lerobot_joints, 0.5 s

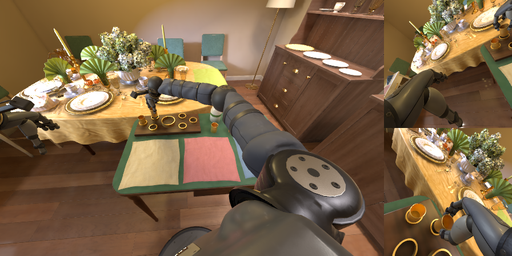R joints 82 33 -86 61 -118 57 -141, 743 -246 894, 0 0 -100, 100 -6 0, 30, tips 16 22 124, 24 68 126, 6 68 125, -10 43 55, -22 42 51. L joints -55 147 51 90 96 -43 41, 641 160 1023, 0 0 -100, -97 26 0, 96, tips 15 12 123, 21 -106 124, 4 -106 125, -13 -107 122, -28 -104 102. Torso joints 642. Base. Head -38 45. Camera 114 -50 1356, 56 -43 -71, -61 -79 0
{"right_j1.pos": 82.4, "right_j2.pos": 32.5, "right_j3.pos": -85.5, "right_j4.pos": 61.3, "right_j5.pos": -118.3, "right_j6.pos": 56.7, "right_j7.pos": -140.8, "right_grip.pos": 32, "right_thumb_x.pos": 15.5, "right_thumb_y.pos": 22.4, "right_thumb_z.pos": 124.0, "right_index_x.pos": 24.4, "right_index_y.pos": 67.6, "right_index_z.pos": 125.7, "right_middle_x.pos": 6.5, "right_middle_y.pos": 67.9, "right_middle_z.pos": 125.1, "right_ring_x.pos": -10.0, "right_ring_y.pos": 43.3, "right_ring_z.pos": 55.5, "right_little_x.pos": -22.0, "right_little_y.pos": 42.0, "right_little_z.pos": 51.0, "left_j1.pos": -55.4, "left_j2.pos": 146.6, "left_j3.pos": 51.2, "left_j4.pos": 90.2, "left_j5.pos": 95.5, "left_j6.pos": -42.9, "left_j7.pos": 40.9, "left_grip.pos": 100, "left_thumb_x.pos": 15.0, "left_thumb_y.pos": 12.0, "left_thumb_z.pos": 123.1, "left_index_x.pos": 21.1, "left_index_y.pos": -105.7, "left_index_z.pos": 124.2, "left_middle_x.pos": 4.0, "left_middle_y.pos": -106.2, "left_middle_z.pos": 125.3, "left_ring_x.pos": -12.6, "left_ring_y.pos": -106.9, "left_ring_z.pos": 121.5, "left_little_x.pos": -28.1, "left_little_y.pos": -104.4, "left_little_z.pos": 102.2, "t1.pos": 642.5, "forward.pos": 0.0, "left.pos": 0.0, "turn_left.pos": 0.0, "pan.pos": -37.9, "tilt.pos": 45.0}

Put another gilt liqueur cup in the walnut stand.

{"right_j1.pos": 81.0, "right_j2.pos": 32.3, "right_j3.pos": -86.0, "right_j4.pos": 61.1, "right_j5.pos": -119.2, "right_j6.pos": 55.3, "right_j7.pos": -139.9, "right_grip.pos": 16, "right_thumb_x.pos": 17.0, "right_thumb_y.pos": 39.6, "right_thumb_z.pos": 119.6, "right_index_x.pos": 22.6, "right_index_y.pos": 56.7, "right_index_z.pos": 122.7, "right_middle_x.pos": 6.2, "right_middle_y.pos": 59.7, "right_middle_z.pos": 122.2, "right_ring_x.pos": -10.2, "right_ring_y.pos": 43.6, "right_ring_z.pos": 55.3, "right_little_x.pos": -21.6, "right_little_y.pos": 42.0, "right_little_z.pos": 51.0, "left_j1.pos": -55.4, "left_j2.pos": 146.6, "left_j3.pos": 51.2, "left_j4.pos": 90.2, "left_j5.pos": 95.5, "left_j6.pos": -42.9, "left_j7.pos": 40.9, "left_grip.pos": 100, "left_thumb_x.pos": 15.0, "left_thumb_y.pos": 11.9, "left_thumb_z.pos": 123.1, "left_index_x.pos": 21.1, "left_index_y.pos": -105.6, "left_index_z.pos": 124.2, "left_middle_x.pos": 3.9, "left_middle_y.pos": -106.2, "left_middle_z.pos": 125.3, "left_ring_x.pos": -12.6, "left_ring_y.pos": -106.9, "left_ring_z.pos": 121.5, "left_little_x.pos": -28.2, "left_little_y.pos": -104.4, "left_little_z.pos": 102.2, "t1.pos": 642.5, "forward.pos": 0.1, "left.pos": 0.0, "turn_left.pos": 0.0, "pan.pos": -38.0, "tilt.pos": 45.0}
